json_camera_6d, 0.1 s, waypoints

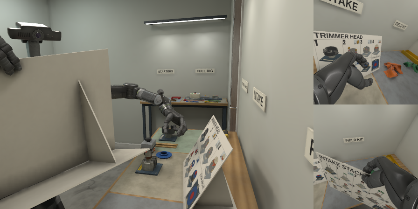R -282 -72 415, 41 74 54, 69 14 -72, 0, tips 17 43 122, 23 55 124, 7 53 123, -10 43 56, -22 42 51. L 70 124 965, -28 72 -63, -93 -5 36, 45, tips 15 -17 124, 23 -77 125, 6 -77 125, -10 -41 66, -21 -39 60. Base. Camera 1420, -3 -98 -20
{"right": {"position": [-0.282, -0.072, 0.415], "rotation": [0.600, -0.663, 0.448, 0.685, 0.136, -0.716], "gripper": 0.000, "thumb": [0.017, 0.043, 0.122], "index": [0.023, 0.055, 0.124], "middle": [0.007, 0.053, 0.123], "ring": [-0.010, 0.043, 0.056], "little": [-0.022, 0.042, 0.051]}, "left": {"position": [0.070, 0.124, 0.965], "rotation": [-0.234, -0.688, -0.687, -0.930, -0.047, 0.364], "gripper": 0.045, "thumb": [0.015, -0.017, 0.124], "index": [0.023, -0.077, 0.125], "middle": [0.006, -0.077, 0.125], "ring": [-0.010, -0.041, 0.066], "little": [-0.021, -0.039, 0.060]}, "base": [0.000, 0.000, 0.000]}

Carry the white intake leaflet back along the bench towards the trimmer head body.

{"right": {"position": [-0.283, -0.073, 0.415], "rotation": [0.595, -0.658, 0.461, 0.697, 0.137, -0.704], "gripper": 0.000, "thumb": [0.020, 0.070, 0.107], "index": [0.020, 0.040, 0.117], "middle": [0.005, 0.041, 0.116], "ring": [-0.011, 0.043, 0.056], "little": [-0.022, 0.042, 0.051]}, "left": {"position": [0.071, 0.124, 0.965], "rotation": [-0.235, -0.684, -0.690, -0.929, -0.050, 0.365], "gripper": 0.045, "thumb": [0.015, -0.018, 0.124], "index": [0.023, -0.077, 0.125], "middle": [0.006, -0.077, 0.125], "ring": [-0.010, -0.041, 0.066], "little": [-0.021, -0.039, 0.060]}, "base": [0.000, -0.001, 0.000]}
